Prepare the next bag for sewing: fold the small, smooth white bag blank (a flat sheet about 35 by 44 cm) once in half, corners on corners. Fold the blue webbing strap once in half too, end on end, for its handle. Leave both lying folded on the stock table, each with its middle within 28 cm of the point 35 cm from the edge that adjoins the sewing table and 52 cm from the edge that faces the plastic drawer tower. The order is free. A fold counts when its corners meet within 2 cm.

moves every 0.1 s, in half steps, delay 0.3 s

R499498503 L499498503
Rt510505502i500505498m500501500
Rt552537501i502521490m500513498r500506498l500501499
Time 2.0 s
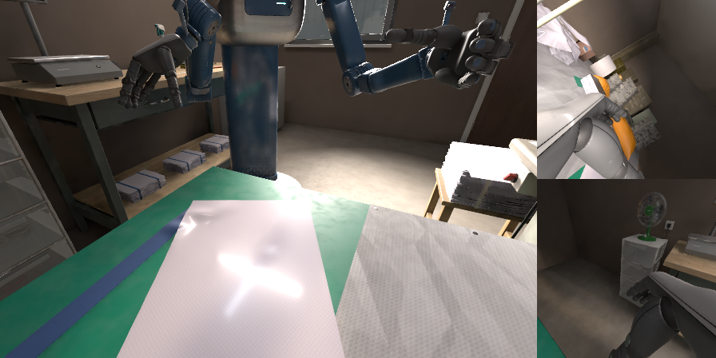C530 R417538426492587451402500518136t521485675i530648677m506649678r482650673l460647646e420548539 L572500375411486456455500589136t521515675i530352677m506351678r482350673l460353646e598539535

Rt581580481i505540476m500532493r498517494l496506496
Rt569615452i507548466m500548483r495541479l491514490
Rt513620434i506534473m501550472r494540477l485526478
Rt474585449m501533476r495533475l487523479
Rt473539477i501504495m501516485l492513486
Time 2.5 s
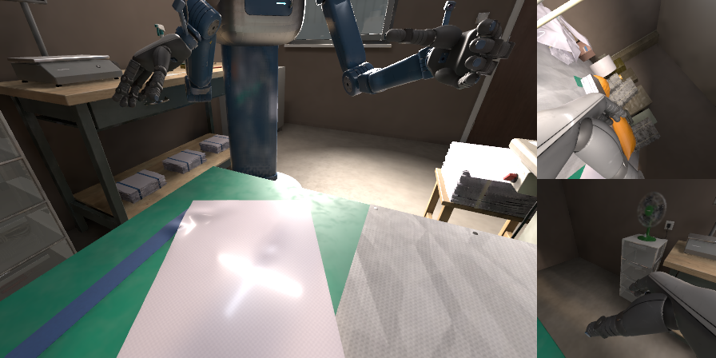C530 R417538426491587452402500518113t593540668i533675664m505674674r481663668l459647646e420548539 L572500375411486456455500590136t521515675i530352677m506351678r482350673l460353646e598539535

Rt484513493i501504495m500506494r499508491l496506493
Rt493504498l498504495
Ri500502497 Li499500500m500502500
Rl500500499 Li497500500m500527498r500515502l500503502
Rt500500499 Li494500500m501563479r501559491l502531509
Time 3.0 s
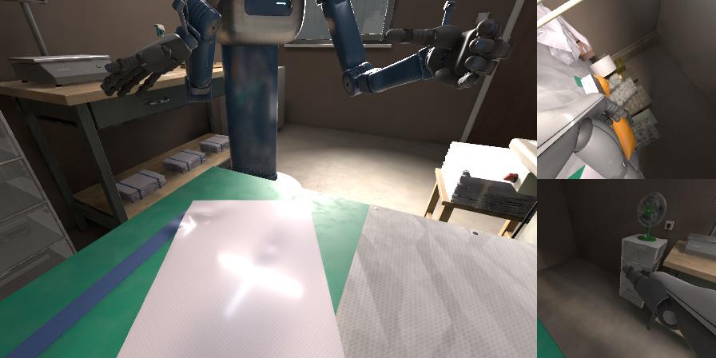C530 R417538426492587451402500518043t583646606i538702640m506718645r475705639l445669627e420548539 L572500375411486456455500590136t521515675i530352677m506351678r482350673l460353646e598539535

Rt500500499l500501498 Li493500499m502576446r502583458l509576494
Rl499507492 Lm503554440r503569425l510585454
Lm502522458r502531435l506553436
Lm501505484l501513452
Lm500501491r501500492l500499479
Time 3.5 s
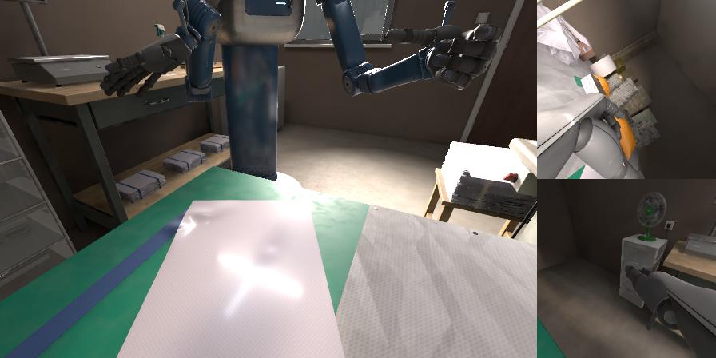C530 R417538426492587451402500518042t579647605i538703638m506718645r475705638l445667630e420548539 L572500375411486456455499590103t521516675i523355677m507428639r484428645l466414649e598539535

Li500499500m500500493r501500497l501499493
R487498488499500496500l500499500 L495498498499500496500t500497501i500502500m500500495l501500496
R469496469494498490500 L488498496499502492500t500495501i500503500
R452494448487492484500 L475500491498504484500t500496501i500505500
R444494434479488478500l499505493 L464502484498506477500t500496501i500505500
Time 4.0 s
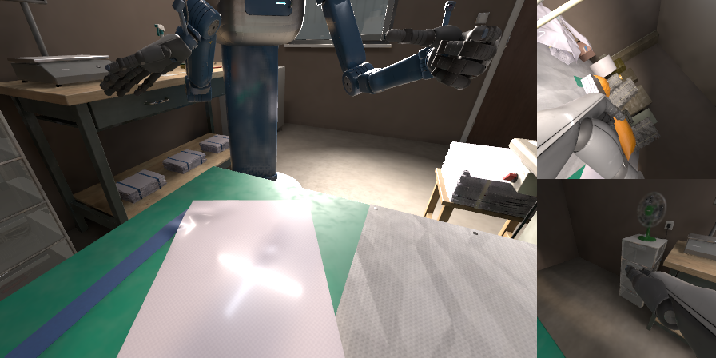C530 R417538426492587451402500518042t579647605i538703638m506718645r475705638l444672624e420548539 L572500375411487456455500589097t521516675i522356678m509438606r486443594l470445587e598539535

R453498435473486481500t500500501 L455504479495506470500t500494500i500505500
R472506445466486485500e462486545 L453504478496506467500i500505500
R491516456460488492500e428474569 L451504479495508465500i499505500
R504526466458490497500e404462579 L453504478497508465500t499496500i499505500
R509532475456494498500e401454576 L453504478497506465500t500494500i500505500
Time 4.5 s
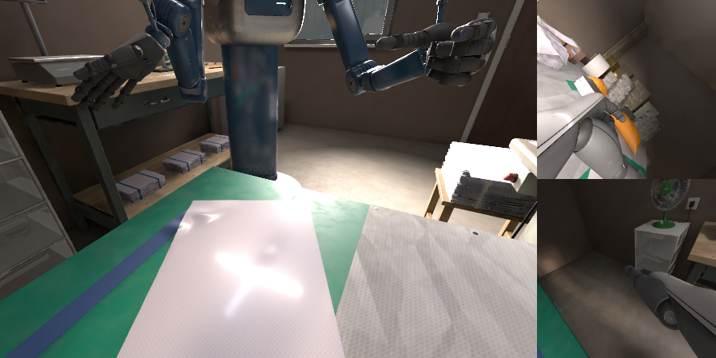C530 R407537410510579439402518507042t579647606i538703638m506718645r475705638l445671626e416548538 L564502371408502460460510591083t522507677i522365678m509438605r486443593l470445585e600537530

R508532482456496498500e409450568 L453504480495506465500i500504500
R506530489456494498500e419450558 L453504480495506465500t500495500i500504500
R502528495457494500500e456462556 L456504481495508465500t500495500i500505500
R497526499458492502500e490474558 L455502479497508465500t500495500
R494524502460490503500e489476547 L456504481496508463500t500495500i500505500
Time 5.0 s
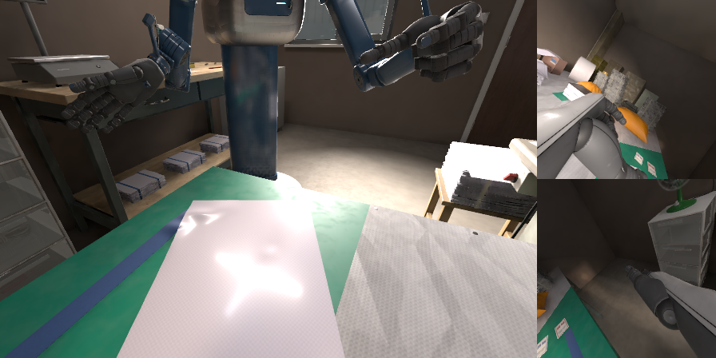C530 R407542401517555418402521494042t579647606i538703638m506718645r475705638l445671626e394539555 L552505366410526465470523593073t522500677i521372678m509438605r486443593l470445585e605531521

R493524505464486506500e484476536 L454502482495506461500t500495500i500505500
R494524507467484509500e498482533 L454502482494506462500t500495500i500505500
R497526510475482512500e516492530 L451502480494508464500t500495500i500505500
R504526511481480516500e535500529 L454504482496508463500t500495500i500505500
R515528511485478521500e534504521 L457504485496508463500t500495500i500505500
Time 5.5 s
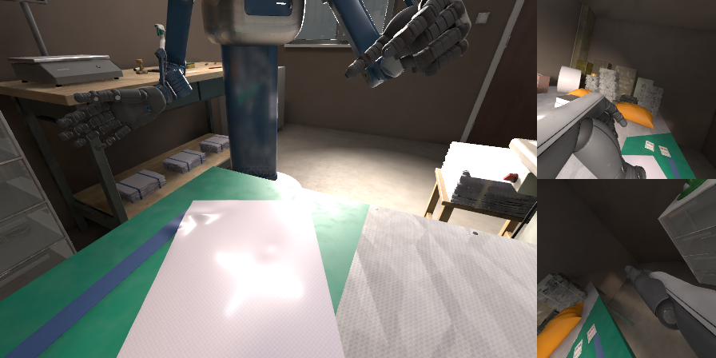C530 R407547398525522406403511477042t579647606i538703638m506718645r475705638l445671626e386530567 L540509360422555469488535593061t521492677i521381678m509438605r486443593l470445585e607525510

R524532512489478526500 L459502484494508462500t500495500i500505500
R534532510495478530500 L462502485494508464500t500495500i500505500
R542530507497478531500 L460500486495508465500t500495500i500505500
R548524501498478533500 L465502488496506467500t500496500i500505500
R549522498501480534500 L468502489496506469500t500496500i500505500
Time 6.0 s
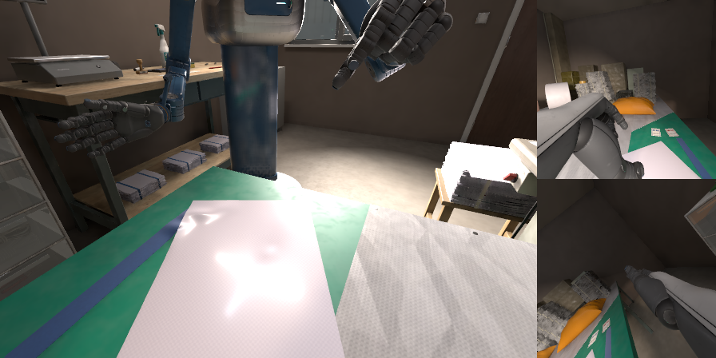C530 R410554400539514409409489459042t579647606i538703638m506718645r475705638l445671626e391529573 L530512355442576471508540591049t522484677i521388678m509438605r486443593l470445585e606518498

R549518494501480534500 L470502490495506472500t500496500i500505500
R549518494501480534500 L473500491495506472500t500495500i500505500
R545514493501480534500 L476502492496506474500t500495500i500505500
R542514492501480534500 L474500493496506474500t500495500i500505500
R538514492501480534500 L474502495496506474500t500495500i500505500
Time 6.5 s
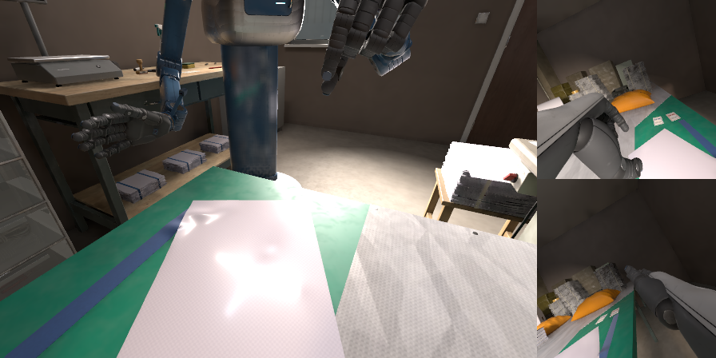C530 R423561399548527417426463444042t579647606i538703638m506718645r475705638l445671626e382527568 L522514351463588471524539589039t522478677i522396678m509438605r486443593l470445585e603511487

R534514489501480534500 L476500492496506474500t500495500i500505500
R530514488501480536500 L476502492496506474500t500495500i499506500
R525514488501480536500 L476502492496506474500t500495500i499506500
R515512483502480533500 L476502494495506472500t500496500i500506500
R506510478502478533500 L476502494495506472500t500496500i500507500
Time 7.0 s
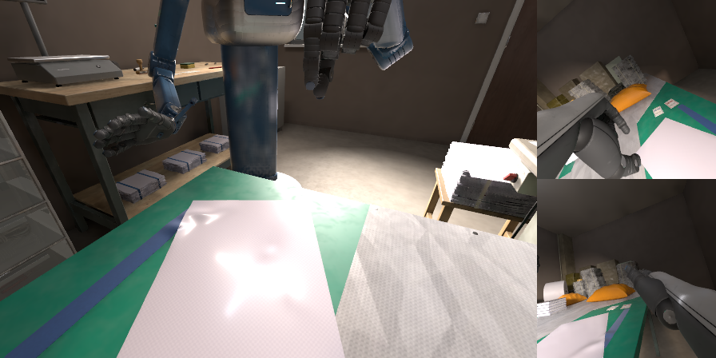C530 R432566397551542425448445435042t579647606i538703638m506718645r475705638l445671626e376527561 L517515349482594470537535586029t521471677i522402678m509438605r486443593l470445585e599506479

R495504470502478533500 L474504493496506469500t500495500i501507500
R485496461504478533500 L474504493495508465500t500495500i501507500
R479480446507478529500 L472502494495508465500t500495500i501507500
R480464437510478526500 L476504494495508465500t499495500i500507500
R486450432512482525500e560550444 L479506495496508467500t499495500i500507500
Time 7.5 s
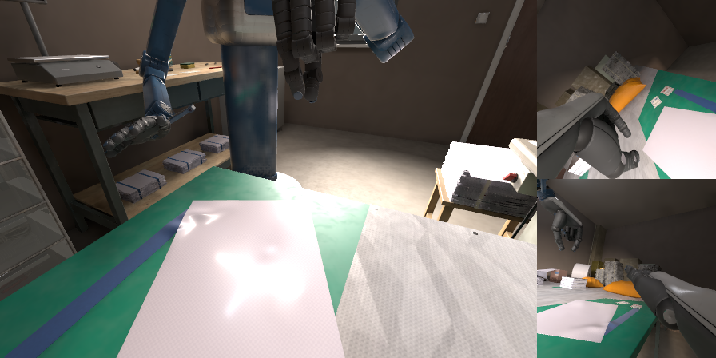C530 R435571391547561436484435426042t579647606i538703638m506718645r475705638l445671626e370527552 L511517346507594467550526582016t522463677i522413679m509438605r486443593l470445585e594500472

R497440432518488523500e559550427 L481504497495508470500t500495500i501507500
R507434435522494524500e557546411 L481504497495506472500t500495500i501506500
R518426443525500525500e571546401 L484502498496506474500t500495500
R532420455525506526500 L485502500497506475500t500494500i500503499
R545412473525512526500 L489502500498504477500t500494500
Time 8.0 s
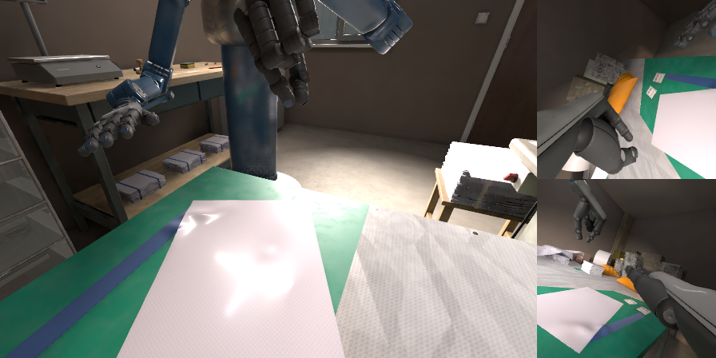C530 R432562375541578453511444418042t579647606i538703638m506718645r475705638l445671626e377535539 L506519344531587461562512578003t521455677i523423679m509438605r486443593l470445585e587493464

R549410489523516525500 L491500499497504482500t500494500
R543422500517516521500 L494500502497502488500t500494500
R533440506510512515500 L495498504499502492500t500493500
R518468508 Lt500492499
Lt500496499
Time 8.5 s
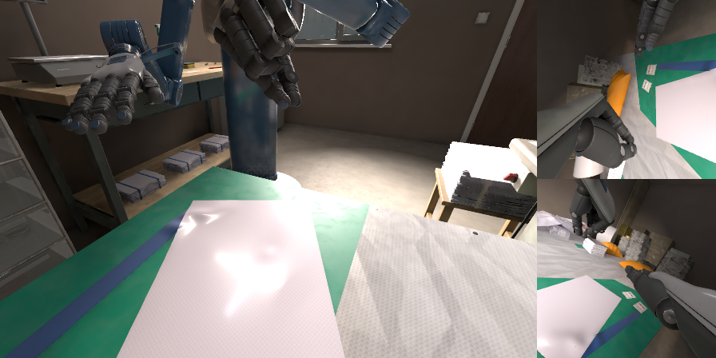C530 R439545368522592469514465407042t579647606i538703638m506718645r475705638l445671626e395544513 L504520342546578458566502575000t521449677i524430677m509438605r486443593l470445585e581488460

R501498504500500500500 L501498502
hold
hold
hold
hold
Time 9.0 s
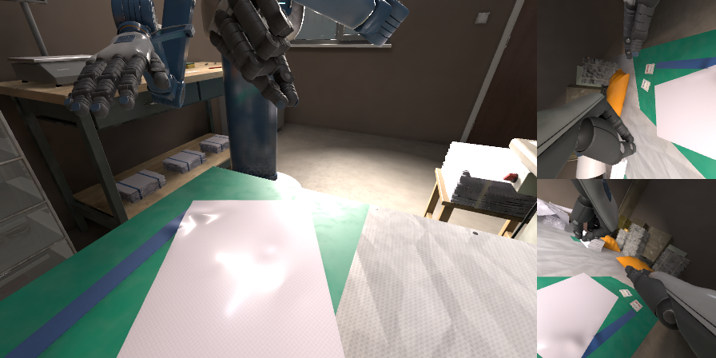C530 R442538368514595472510471405042t579647606i538703638m506718645r475705638l445671626e400545506 L503520342548576457567500575000t521446678i524428678m509438605r486443593l470445585e580488459

R501496504 L501496504
R502494506 L502494506
Lt500498499
Ll500499499
hold
Lt501496499i500499500m500500499
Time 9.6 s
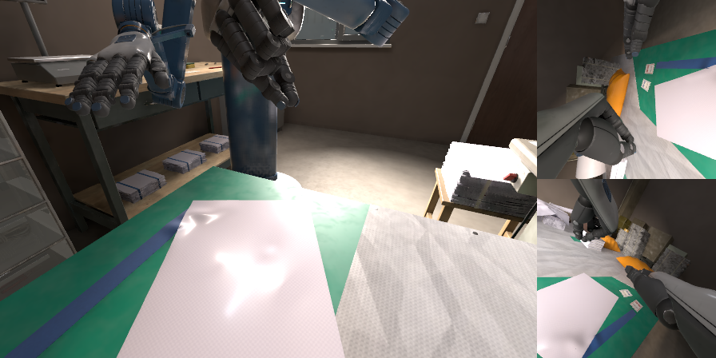C530 R442538369514595472510471405042t579647606i538703638m506718645r475705638l445671626e401545506 L503520342548577457567500575000t521446678i524428678m509438605r486443593l470445585e580488459

Lr500499499l501500499
Lm500500499
Lm500500499
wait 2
Li500497501
Lt500496499
hold
Lt500496498i500500499m500500499r500500499l500500499
Lt500496498i500501499m500500497r499500497l500500498
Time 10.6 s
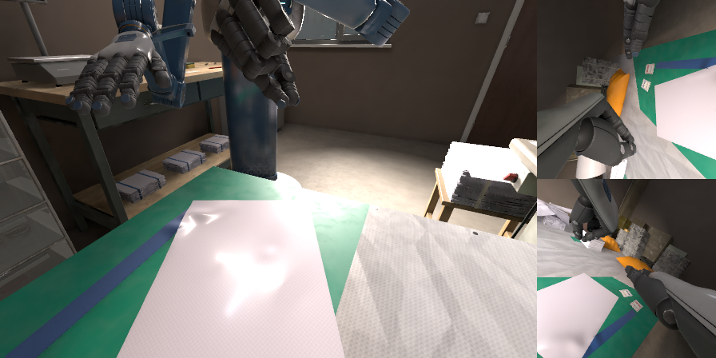C530 R442538369514595472510471405042t579647606i538703638m506718645r475705638l445671626e401545506 L503520342548577457567500575000t521447677i524429678m509438604r486443593l470444584e580488459

Lm500500497l500500497
hold
Lm500500498r500499498
Lm500500498r500499498l501499498
Li500498500m500500498r500499498
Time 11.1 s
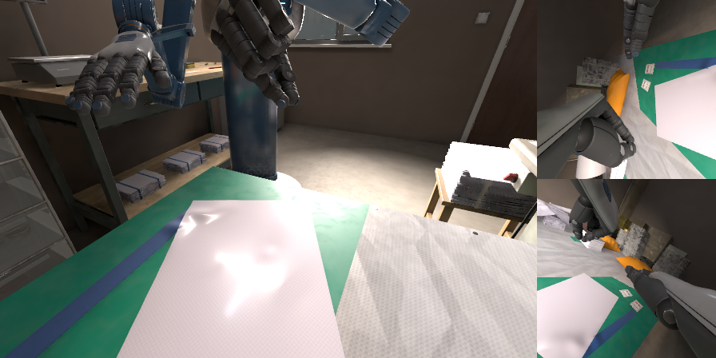C530 R442538369514595472510471405042t579647606i538703638m506718645r475705638l445671626e401545506 L503520342548577457567500575000t521447677i524430677m509438601r486443590l470444581e580488459

hold
Lm500500499r500500499
Lt500496498
Li500497500
Lm500500499l500500499
Lr500499499
R501502502e504506494 L501502504
R501512502e504516494 L501512504e499512498
R501522502e503526492 L501522504e499522498
R501530502e502534493 L503530501e497532497
R501540502e502540495 L501540502e496540500
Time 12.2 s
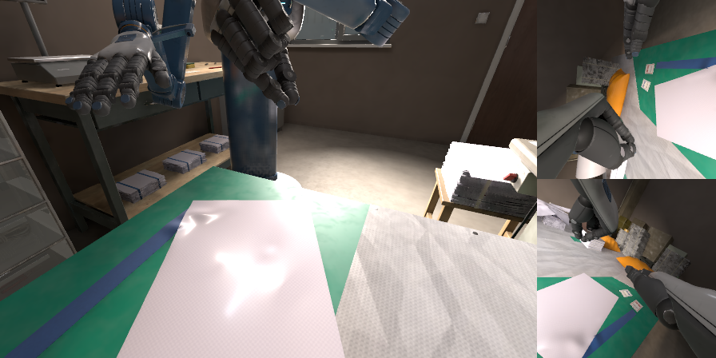C530 R442538369514595472510471405042t579647606i538703638m506718645r475705638l445671626e401546506 L503520342548577457567500575000t521447676i525430677m509438597r486441586l469443578e580488459

R501548504e502544499 L501548502t500496499i500496500e496546500
R501552504e503546501 L501552502e496550501
R501550504e501546497 L501550504e496550501
R501544502e500546494 L501544504e496546500
R501544502e500544494 L501542504e497546499
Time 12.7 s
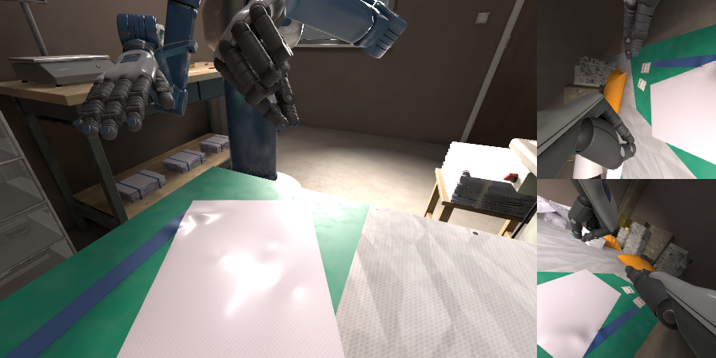C530 R442547369514595472510471405042t579647606i538703638m506718645r475705638l445671626e401554506 L504530342548577457567500575000t521448676i525430677m509438597r486441586l469443578e580497459

R501544502e502544495 L501542502e496544500
R501542502e502544495 L501542502e496544500
R501540502e502544493 L501540502e496544500
R501538502e502544493 L501538504e497544499
R501540504e502544495 L501540504e497544499
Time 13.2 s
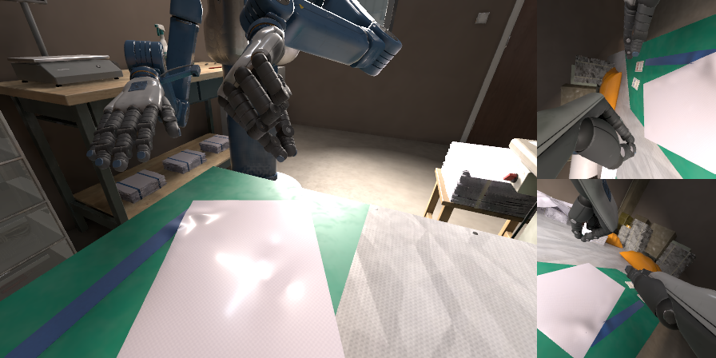C530 R442560369514595472510471405042t579647606i538703638m506718645r475705638l445671626e401566507 L504542342548577457567500575000t521448676i525430677m509438597r486441586l469443578e580509459

R503538503e502544493 L501540502e497542499
R501542502e500544494 L501542502t500497499e497544499
R501542502e500544494 L501542502i500496501e496544500
R501544502e500544496 L501544502e496546500
R501542502e502544495 L501542502e496544500
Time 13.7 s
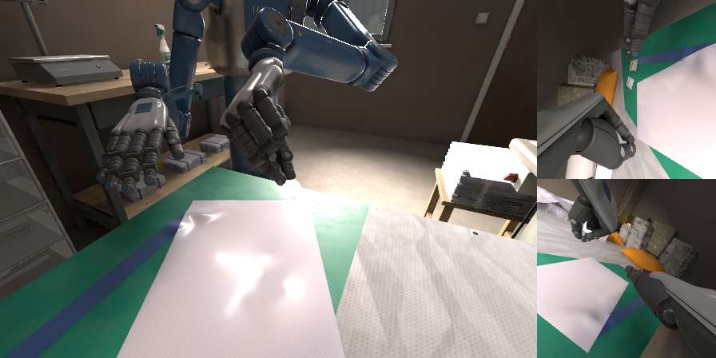C530 R442572369514595472510471405042t579647606i538703638m506718645r475705638l445671626e401578507 L504554343548577457567500575000t521448676i525430677m509438597r486441586l469443578e580520459

R501542502e502544495 L501540504e497544499
R501540502e502544495 L501538504e497544499
R501540502e502544495 L501542502e497544499
R501540502e502544493 L501542502e497544499
R501540502e500544494 L501542502e497544499
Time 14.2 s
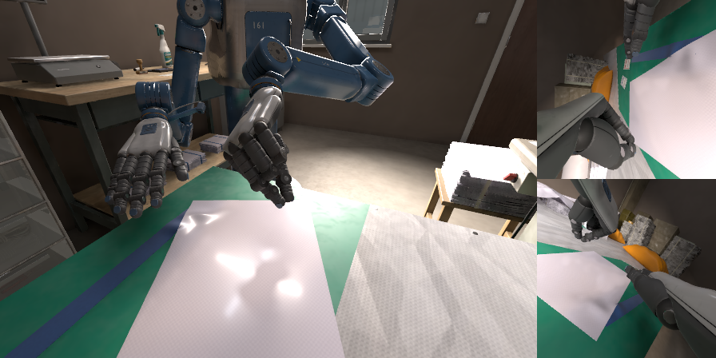C530 R442583369514595472510471405042t579647606i538703638m506718645r475705638l445671626e401589507 L503565342548577457567500575000t521448676i525430677m509438597r486441586l469443578e580532459

R501540502e500544496 L501540502e497544499
R501538502e502544495 L501538502e497544499
R501534502e501544491 L501534502e497542499
R501526502e500538489 L501526504e499536496
R501516502e501526491 L501514502e499522496
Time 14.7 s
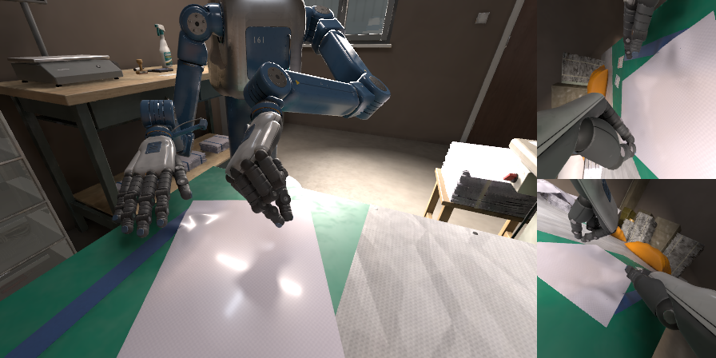C530 R442594369514595472510471405042t579647606i538703638m506718645r475705638l445671626e401601506 L504577342548577457567500575000t521448676i525430677m509438597r486441586l469443578e580543459

L501504502
hold
hold
hold
hold
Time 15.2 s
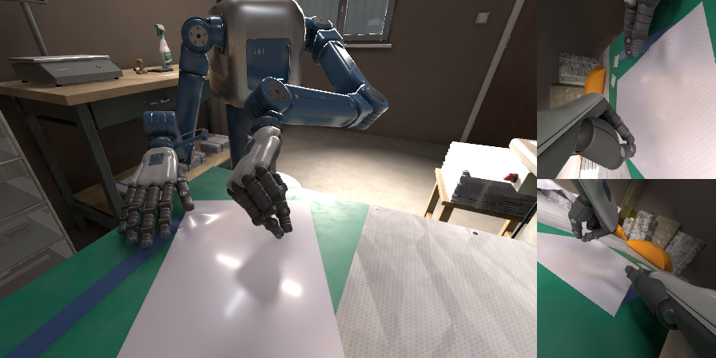C530 R442601369514595472510471405042t579647606i538703638m506718645r475705638l445671626e401609505 L503583342548576457567500574000t521448676i525430677m509438597r486441586l469443578e580550459

hold
R501502502499500503500 L503502503496500506500
R499506503500498504500 L504506505490500513500
R499508503 L507508506488502518500
R499508503 L507506506486502518500
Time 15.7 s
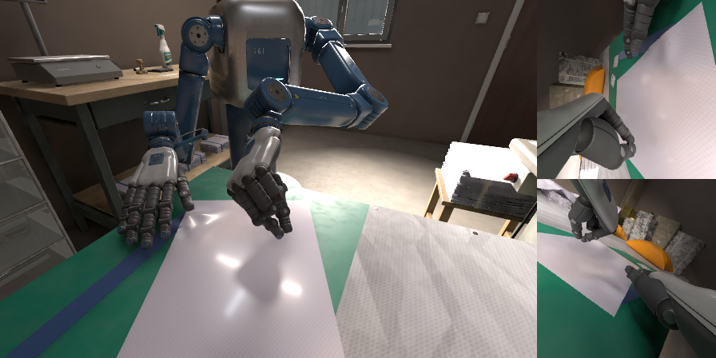C530 R442601369514595472510471405042t579647606i538703638m506718645r475705638l445671626e401609505 L503583342548577457567500575000t521448676i525430677m509438597r486441586l469443578e580550459

R501508502 L508508503490500513500
R501508502 L501510504
R501508502 L500508500498500501500
R501508502 L498508501
R501508502 L501508502
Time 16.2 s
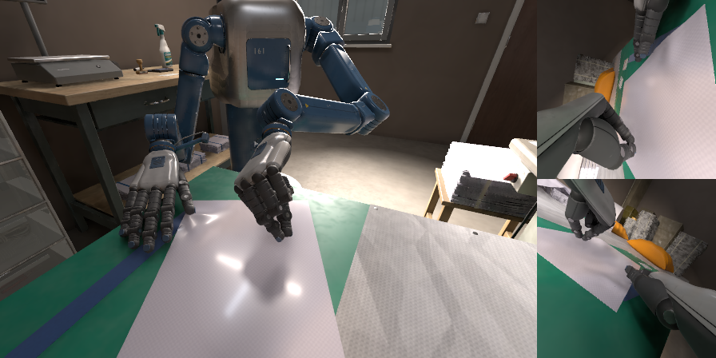C530 R442603369513595472512471405042t579647606i538703638m506718645r475705638l445671626e400609506 L504585343538578450566515573000t521448676i525430677m509438597r486441586l469443578e586558465

R501508502 L501508504
R501508504 L503508503
R501508504m500499501r500500501 L501508502
R501510502 L503508501t501489496i501504497
R501496502500500500500m500498502l499503495 L501498502t503476491i503517491m500499499r500500499
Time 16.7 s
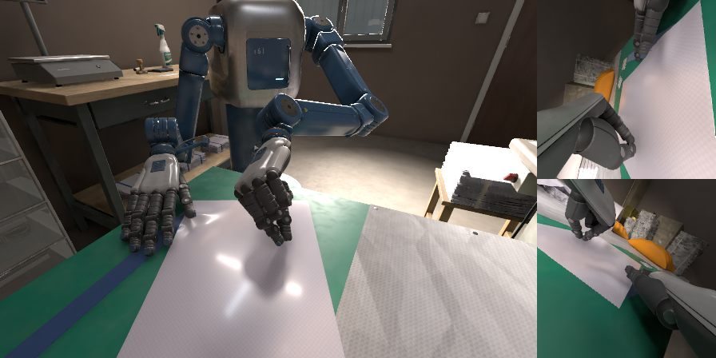C530 R442606369513595472512471405043t579647606i538703638m506719644r475706637l445671626e401609508 L504588343538578450566516573000t521448676i525430677m509438597r486441586l469443578e585559465

R501494502m500497503r500498503l498504494 Lt506465485i507533482m500499497r500499497l501499498
Rr500498502l498504494 L501500502i503534482m500500496r500499496l501499497
Rm500499501l499503496 Li501533483m500500496r500499496l501499497
Rl500499500 Lt508469487m500500496r499499496l500499497
Rm499499501 Li507529485m500499497
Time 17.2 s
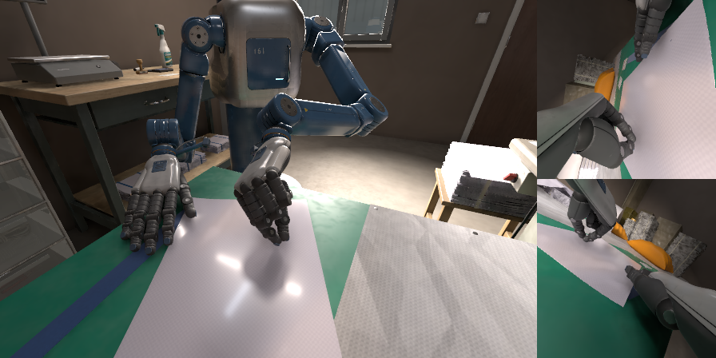C530 R442606369512595471512469406042t579647606i538703638m507718644r475706638l444672624e401609509 L504588343537578450566516573000t518441674i527429677m509437595r486441585l470442577e585559466

Rl500503495 Lt507473488i506525487m500499496r499499497l500499497
R501500502503500501500l499505493 Lt507478490i506521489l500499498
R503502501l499506492 L501494502503500497500t506488494i504511494m500501502r500501501l500501501
R503502501l499504494 L501490502508500493500t504507499i501492500m500502509r501501505l500501505
R501504502l499503496 L500488504510500492500t503519502i499478503m500501514r501503512l501504509
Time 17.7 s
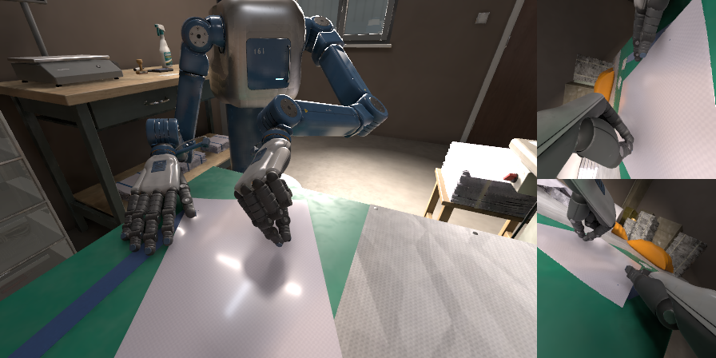C530 R442606369512595471512470405042t579647606i538703638m506718645r475706638l444670626e401609509 L504588343538578449566516573000t516441674i524429677m509436589r485440579l469441572e585559466

R501506502l500499501 L502490510510500492500t502520502i499478503m500500509l501503509
L503494507507500495500t500513502i499485502m500500507
Rm500498503l499503495 Lt501504501m500500503r499500503
Rl499504494 L501498502t501499501i498499500m500500503r499500503l501500502
Rr500498502l499505493 Ll501500502
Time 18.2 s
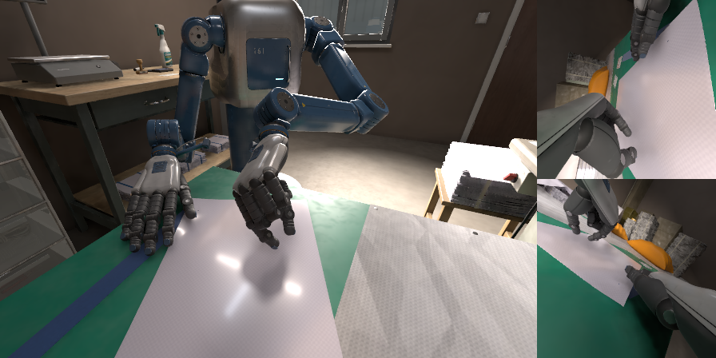C530 R442606369512595470512469406042t579647606i538703638m506719643r475707637l444671626e401609509 L504587344542578454567507574015t520459675i524408679m509438602r487443591l469445582e584556463

Rm500497503l499504493 Lt500498501i499500500
Rr500498503l500504495 Li499500500
Rm500496504l500499500 Lt500498500
Rr500497504
Rl500499501
Rr500497503l499504494
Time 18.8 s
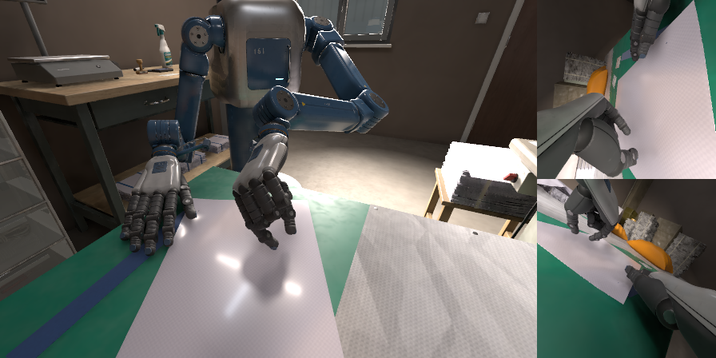C530 R442607369512595470512469406043t579647606i538703638m506719643r475707637l444673624e401609510 L504587344542579455567506574016t520459676i523405679m509438605r486443594l470445585e584555462

Rm499497504l499505493
Rr500497503l499505492 L500500500t501499501
Rl499504494
Rl499503496
hold
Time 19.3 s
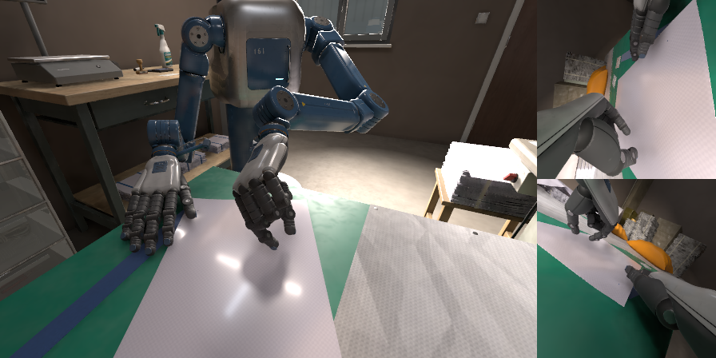C530 R442606369512595470512469406042t579647606i538703638m506718644r475706638l444671626e401609510 L504587344542579455567506574014t521457676i522405679m509438605r486443594l470445585e584555462

hold
L501502502502500499500
Rm500496504 L501508502503500497500
L500510500
L503506501
Rr500497503 L512506502500502500500
L525504503500504500500t502500500
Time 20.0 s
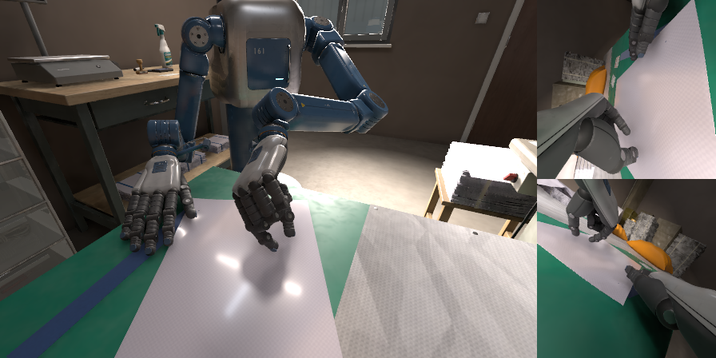C530 R442606369512595470512468406042t579647606i538703638m506718645r475706638l444672624e401609510 L504588344543579456567505574013t521456677i522405679m509438605r486443594l470445585e583555462

L540504504501508502500
L553504505501512502500t503502500i500502500
L560504504500512500500i500503499
L558502505500512500500t503503501i500504499
L547502505501510502500t503504501i500504499
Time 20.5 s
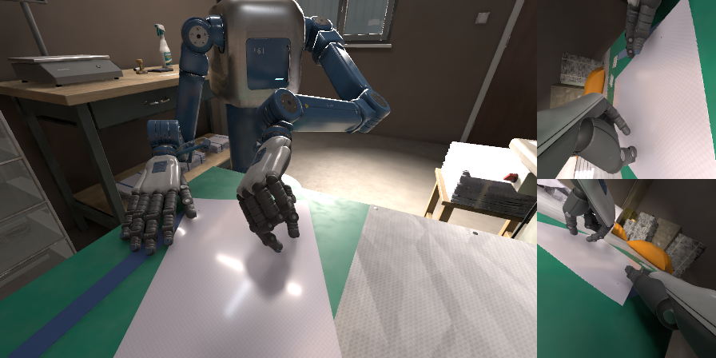C530 R442606369512595470512468406042t579647606i538703638m506718645r475706638l444672624e401609510 L507588344543578455569504572011t520454676i522405679m509438605r486443594l470445585e586555463

L536502503501508502500t502504501i499501500
L520504503t501503501i499499500
Li500499500
Lt502503501
Li500501500
